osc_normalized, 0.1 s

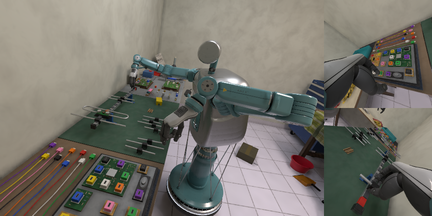R 599 -386 905, 0 0 -100, 24 97 0, 12, tips 15 33 124, 23 60 126, 7 60 125. L 385 471 1016, 0 0 -100, -86 -50 0, 21, tips 15 -22 124, 15 -72 125, 7 -43 74. Base. Camera 490 955 1376, -11 -89 -44, -99 5 14

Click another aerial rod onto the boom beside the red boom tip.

[0.000, 0.001, -0.014, 0.031, 0.002, -0.013, 1.00, 0.000, 0.000, 0.000, 0.000, 0.000, 0.000, 0.000, 0.000, 0.000, 0.000, 0.000, 0.000, 0.000, 0.000, 0.000, 0.57, 0.000, 0.000, 0.000, 0.000, 0.000, 0.000, 0.000, 0.000, 0.000, 0.000, 0.000, 0.000]
